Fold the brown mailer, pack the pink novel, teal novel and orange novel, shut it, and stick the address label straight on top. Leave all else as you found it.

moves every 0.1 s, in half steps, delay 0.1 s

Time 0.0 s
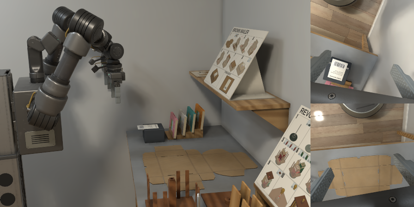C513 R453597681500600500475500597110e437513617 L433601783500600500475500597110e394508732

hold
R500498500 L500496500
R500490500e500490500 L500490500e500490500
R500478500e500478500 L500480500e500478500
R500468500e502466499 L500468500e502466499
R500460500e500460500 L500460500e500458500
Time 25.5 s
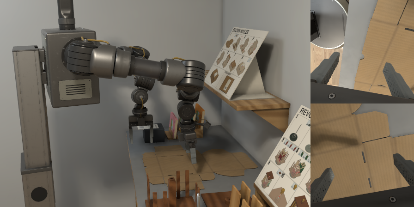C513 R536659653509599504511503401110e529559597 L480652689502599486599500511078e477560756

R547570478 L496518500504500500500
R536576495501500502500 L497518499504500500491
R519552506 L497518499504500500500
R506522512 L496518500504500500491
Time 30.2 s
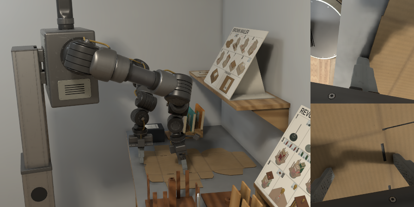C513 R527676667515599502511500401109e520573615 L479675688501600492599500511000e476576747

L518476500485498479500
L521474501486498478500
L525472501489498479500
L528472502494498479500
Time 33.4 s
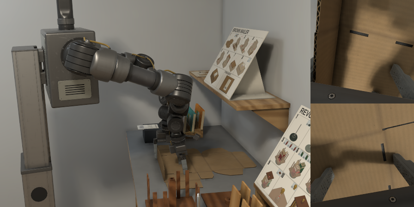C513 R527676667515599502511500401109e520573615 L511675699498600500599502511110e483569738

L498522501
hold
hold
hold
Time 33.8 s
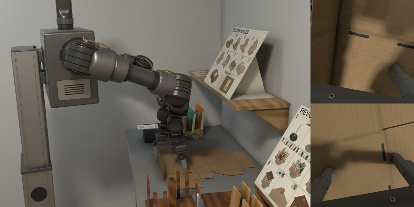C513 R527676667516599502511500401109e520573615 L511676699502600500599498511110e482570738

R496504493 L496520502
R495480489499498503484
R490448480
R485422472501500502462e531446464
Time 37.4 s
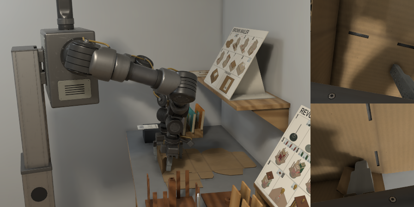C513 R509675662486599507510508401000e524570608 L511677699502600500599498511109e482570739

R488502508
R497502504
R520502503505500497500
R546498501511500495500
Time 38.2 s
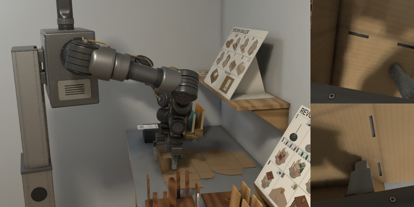C513 R519673662494599514510514402000e526568603 L511677699502600500599498511109e482570739

R581490421488500490500
R576498416487502496500e511474465
R574504417486502498500
R573506422485500501500
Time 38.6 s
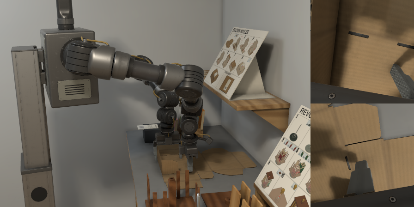C513 R535671647502600508511508401000e529562594 L511677699502600500599498511109e482570739

R564516449489500501500
R551522481
R529520499497500499500
hold
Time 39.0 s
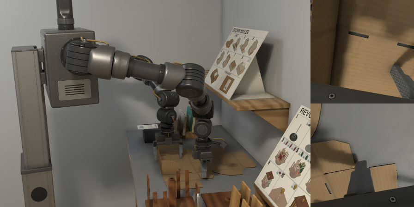C513 R547673636502600501511501401000e529562593 L511677699502600500599498511109e482570739

hold
hold
hold
R505504502
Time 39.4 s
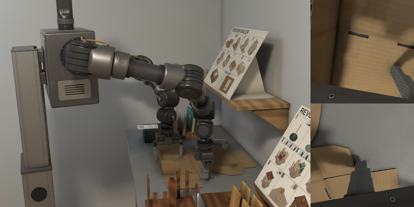C513 R548674636503600500511500401000e529563594 L511677699502600500599498511109e482570739

R508506503
hold
hold
hold
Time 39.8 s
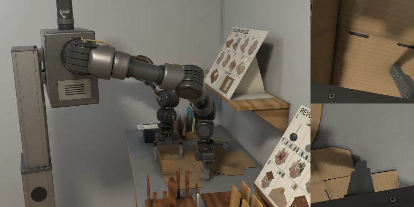C513 R549674636503600500511500401000e529563595 L511677699502600500599498511110e482570739

R502512504 L494522501
R503518505
R503518505
R504512507
R502508508
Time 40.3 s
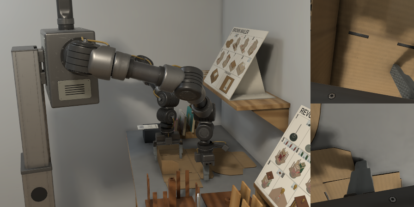C513 R549676636503600500511500401000e528565596 L511677699502600500599498511110e482570739

R501504511
R502504513
R502504513
hold
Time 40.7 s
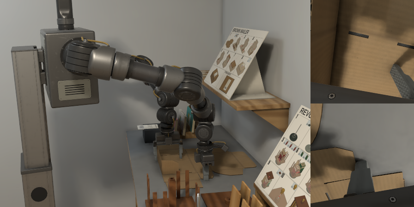C513 R549677637503600500511500401000e528566597 L511677699502600501599498511110e482570739

R502502513
R502498513503500496500
R502496513503500492500
R502490513503500485500
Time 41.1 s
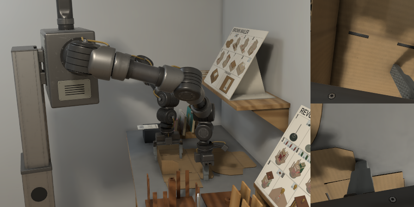C513 R549677638503600499511499401000e528565598 L511677699502600501599498511110e482570739

R502486513505498479500
R500482513506498477500
R500480513506500477500
R499478516509500478500
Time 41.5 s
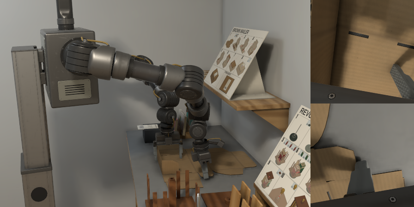C513 R549673638519598501511499401000e529563593 L511677699502600501599498511110e482570739

R500476518512498480500
R499474521515498486500
R498474523517498489500
R498474528516496496500
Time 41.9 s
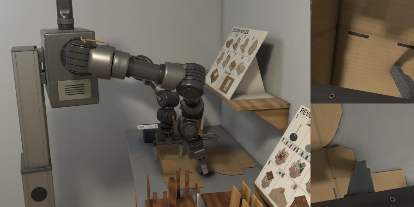C513 R549668640533594508511505401000e530560588 L511677699502600501599498511110e482570739

R498476535514496502500
R497482542513498503500
R495490552508498503500
R497502560505498504500
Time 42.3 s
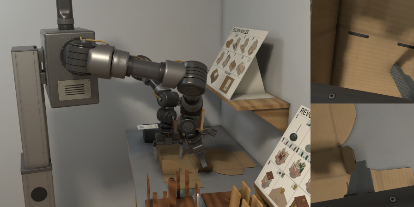C513 R548663645533593516513513402000e530558586 L511677699502600501599498511110e482570739

R496508567501498506500
R497516564
R496520558500500504500
R499530550501500506500
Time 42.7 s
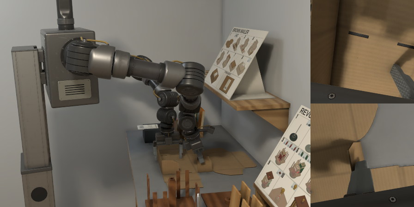C513 R546665659531593518513515402000e529562598 L511677699502600500599498511110e482570739

R499536541
R501540529499500503500
R501538520
R502530513
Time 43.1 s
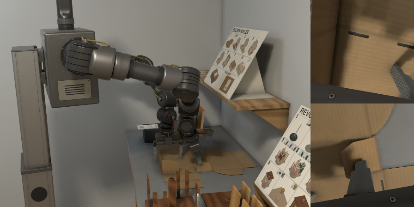C513 R546670666528594518513515402000e526566604 L511677699502600500599498511110e482570739

R501522506
R504514503
R502502499501502502500
R496476488500512509500
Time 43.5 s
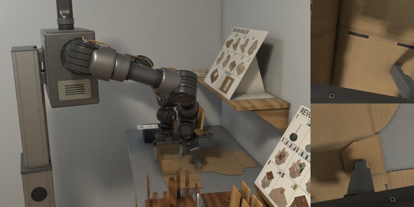C513 R546674667528594518513515402000e525569607 L511677699502600500599498511110e482570739

R490446476498526514512e519460479
R486438478499534516500e518456482
R480452488498536514525
R478462496498538514500
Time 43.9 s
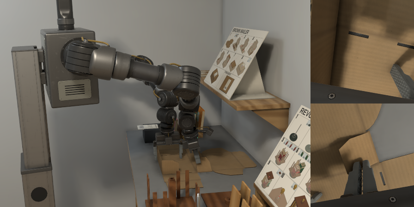C513 R543666664523596514497515401011e527564603 L511677699502600500599498511110e482570739

R478466500500538513514
R478468500500538513500
R477468498498538514513
R477468498497538513500
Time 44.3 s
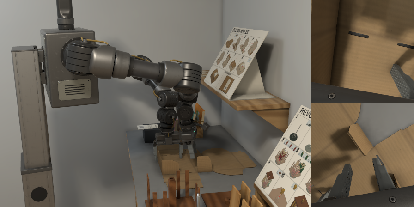C513 R538658663518598509470514406039e528561603 L511677699502600500599498511110e482570739

R476470501499538512512
R474478502499538512500
R472488503499538512512
R469496505498538510500e497496520
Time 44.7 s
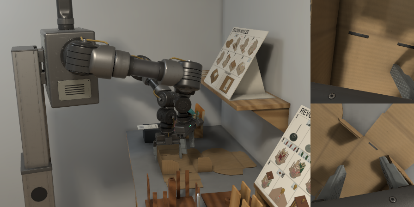C513 R532651663512599505445510417063e528559604 L511677699502600500599498511110e482570739

R466500508498538510511e497486521
R467500510497538508500e498482526
R468502507497538508511e497486521
R465502507499538507500e497496515
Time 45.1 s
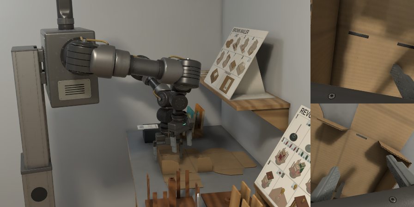C513 R524650664506600501422505438093e527557609 L511677699502600500599498511110e482570739

R467502506500538509511e497494513
R466502508500538509500e497500511
R471504508497538508500e496502513
R477518507498538505500e493514513
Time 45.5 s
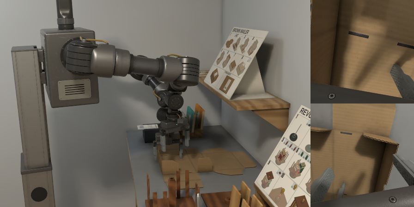C513 R518650665501600500409501458108e527557611 L511677699502600500599498511110e482570739

R486536507499538503500
R496566505499534503500
R505588502499526503500
R510590502500514500500
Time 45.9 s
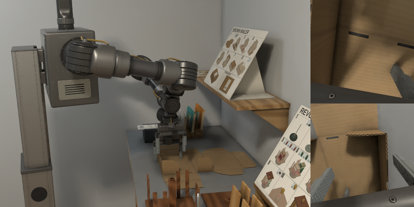C513 R514657666499600499402499483108e525562613 L511677699502600500599498511110e482570739

R513580503
R510564502
R509554500500500500500
R504540500
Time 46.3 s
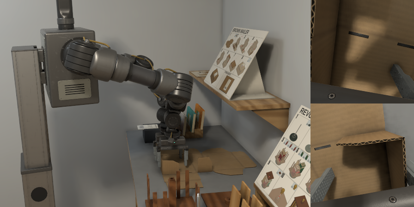C513 R515674666499600499401498489109e520574615 L511677699502600500599498511110e482570739

R502528499
R501526497
hold
hold
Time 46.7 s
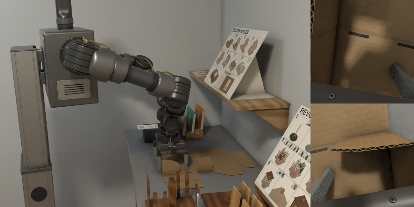C513 R515676666502600500401502489109e519575615 L511677699502600501599498511110e482570738

hold
R499522498 L498514501
L501502502
R498522496 L498486501
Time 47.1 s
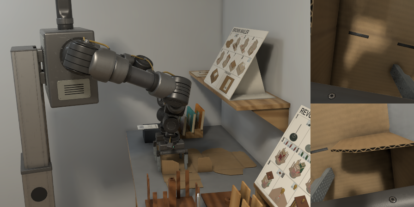C513 R515676666502600500401502489109e519575615 L511676699501600500599499511110e482570738

L494464501
L492430502499500503500e507446528
L492404506500502500495e507430537
L490398512500506500500e503424541
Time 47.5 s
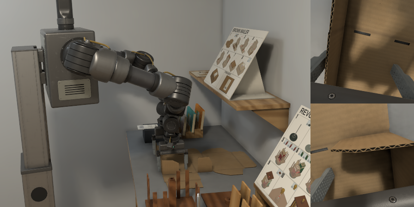C513 R515676666502600500401502489109e519575615 L510666700500600500599500511110e483565741

Re496504505 L486408521499510498484e496430545
L473444536501522497500
L463476550501532497484
L459498557502538499500
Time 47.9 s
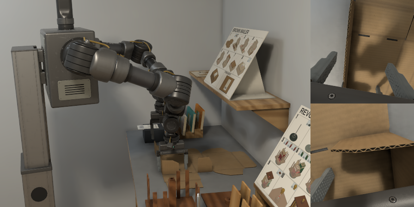C513 R515676666502600500401502489109e519575616 L505651705502600501600498499083e482552750

L462500553502538499488
L469502541502538499500
L475504526502538499493
L484504513504538498500
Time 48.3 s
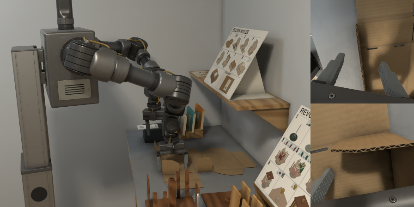C513 R515676666502600500401502489109e520575615 L497650714504600501596496473058e476549761

L488504504504538498492
L490504498504538498500
L490504498504538498492e504490495
L490504498504538498500
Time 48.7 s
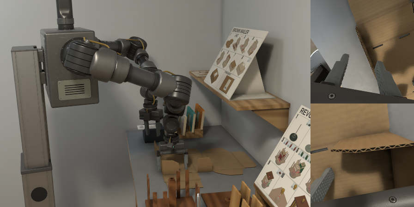C513 R515676666502600500401502489109e520575616 L493651715506600502585496448043e475549763

L492504497504538498492
L490504498504538498500
L490504498504538498493
L490504498504538498500
